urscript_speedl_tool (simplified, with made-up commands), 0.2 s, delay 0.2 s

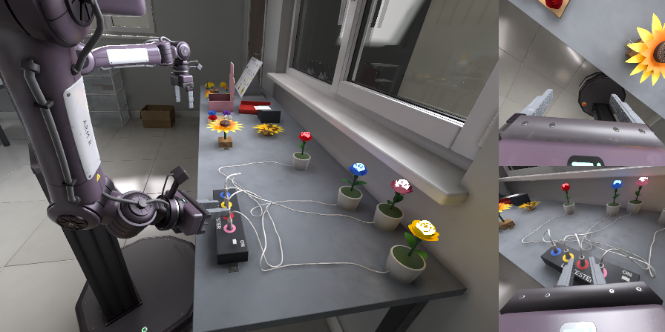R -58 379 437, 65 44 62, 69 0 -72, 26. L -279 289 1039, 0 100 0, 65 0 -76, 110. Base. Camera 456, 2 50 86, 100 -5 0

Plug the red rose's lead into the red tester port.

right: speedl(in_tool([0.085, -0.001, -0.115, -0.02, -0.32, -0.01]), a=5)
right: rq_move(127)
left: speedl(in_tool([0.002, 0.002, 0.000, 0.00, 0.00, 0.00]), a=5)
left: rq_move(0)
set_base([0.000, 0.000, 0.00])
